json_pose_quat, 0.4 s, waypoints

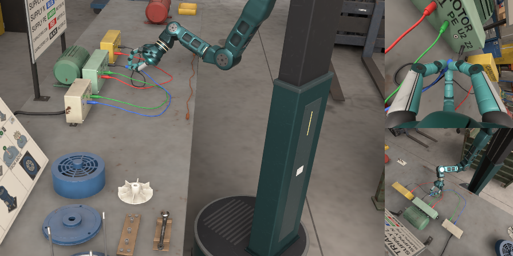R 595 207 75, 74 37 -56, 64 -65 41, 7, tips 0 -14 152, 6 4 149, -13 7 152. Base. Camera -839 1387 815, 58 -65 -49, -72 -69 5
{"arm": {"position": [0.595, 0.207, 0.075], "rotation": [0.014, 0.779, 0.418, 0.467], "gripper": 0.007, "thumb": [0.000, -0.014, 0.152], "index": [0.006, 0.004, 0.149], "middle": [-0.013, 0.007, 0.152]}, "base": [0.000, 0.000, 0.000]}

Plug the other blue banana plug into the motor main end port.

{"arm": {"position": [0.652, 0.255, 0.061], "rotation": [-0.051, 0.708, 0.514, 0.481], "gripper": 0.000, "thumb": [0.000, -0.010, 0.150], "index": [0.007, 0.003, 0.149], "middle": [-0.008, 0.003, 0.149]}}
